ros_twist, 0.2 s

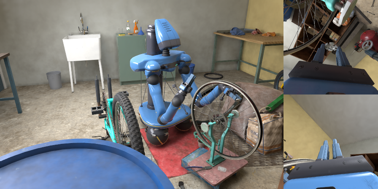R 502 -216 797, 20 52 83, 10 -85 51, 16. L 718 74 599, 86 -49 -13, 42 82 -39, 38. Base. Camera 1401 -1461 1270, -71 59 -38, 65 76 -2

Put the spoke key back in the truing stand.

right_twist: {linear: {x: 0.000, y: 0.000, z: 0.000}, angular: {x: 0.00, y: 0.00, z: 0.00}}
right_gripper: {position: 0.016}
left_twist: {linear: {x: 0.133, y: 0.088, z: -0.181}, angular: {x: 0.59, y: 0.22, z: 0.08}}
left_gripper: {position: 0.025}
cmd_vel: {linear: {x: 0.000, y: 0.000}, angular: {z: 0.00}}
